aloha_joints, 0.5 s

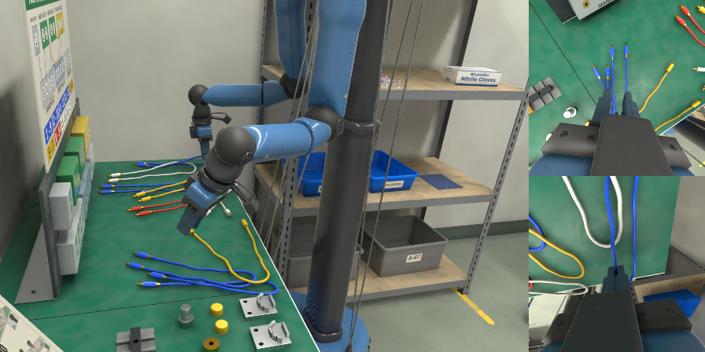R joints 20 -17 102 -4 -91 -20, 279 -306 53, -12 -3 -99, 0 -100 3, 5. L joints 35 -5 104 26 -92 -75, 422 335 145, 34 -30 -89, -67 -74 0, 24. Torso joints 833. Base. Camera 528 1146 613, -29 -87 -39, -96 28 7
[0.612, -0.087, 1.813, 0.460, -1.605, -1.304, 0.26, 0.349, -0.301, 1.785, -0.073, -1.590, -0.342, 0.05, 0.833, 0.000, 0.000, 0.000]

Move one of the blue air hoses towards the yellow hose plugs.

[0.611, -0.087, 1.812, 0.459, -1.604, -1.303, 0.26, 0.318, -0.354, 2.217, -0.085, -1.816, -0.340, 0.00, 0.833, 0.000, 0.000, 0.000]
